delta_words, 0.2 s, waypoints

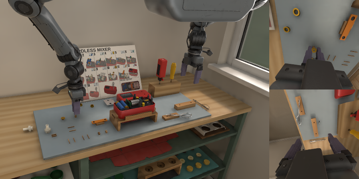R 321 442 1088, 0 100 0, -46 0 89, 94. L -238 592 934, 0 100 0, 46 0 -89, 18. Base. Camera 642, 3 44 90, 100 -7 0

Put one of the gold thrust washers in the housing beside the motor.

R right 0 tipaway 0 L right 31 up 32 away 4 tipaway 0 close 4 B500500500
